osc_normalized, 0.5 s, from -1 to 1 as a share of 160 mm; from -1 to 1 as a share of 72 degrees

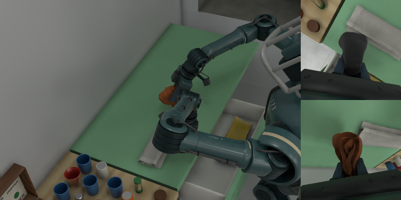R 570 -47 888, 40 29 -87, -59 81 0, 24. L 414 148 876, 12 16 -98, 44 -89 -9, 26. Base. Camera -207 1096 2174, 45 -58 -68, -83 -55 -8

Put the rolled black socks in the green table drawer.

[-0.145, -0.055, -0.001, -0.005, -0.003, -0.069, 0.60, -0.326, -0.061, -0.054, 0.026, 0.009, -0.110, 0.54, 0.000, 0.000, 0.000]
